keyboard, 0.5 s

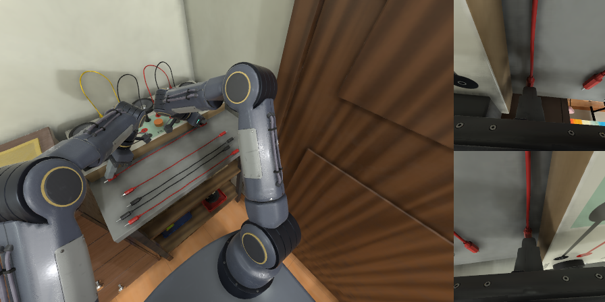R -101 517 593, 42 76 49, -70 -7 71, 0. L -393 518 322, -48 77 -43, 68 1 -73, 0. Base. Camera 546, 0 77 63, 100 0 0

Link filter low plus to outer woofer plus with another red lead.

R> d10 r3 s11 z17 L> d10 r3 s10 z17
